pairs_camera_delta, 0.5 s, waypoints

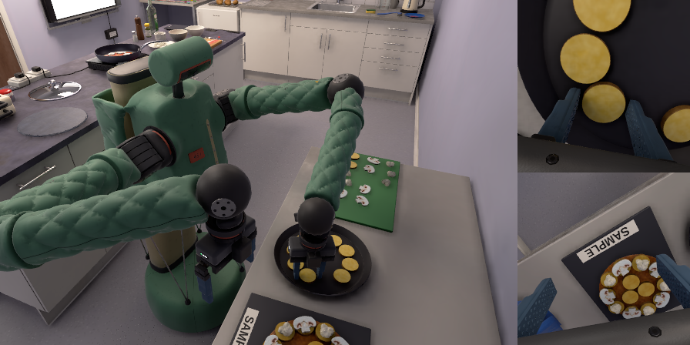R -57 199 671, -1 81 58, 61 -46 65, 110. L 132 271 924, -1 81 58, 100 -3 5, 51. Camera 775, 1 -81 -58

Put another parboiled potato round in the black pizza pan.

R: position x=+0 y=+0 z=+0 rotation rx=+0.0 ry=-0.4 rz=-0.3 | L: position x=+16 y=-56 z=+6 rotation rx=+0.1 ry=+4.7 rz=+3.4 grip=+1
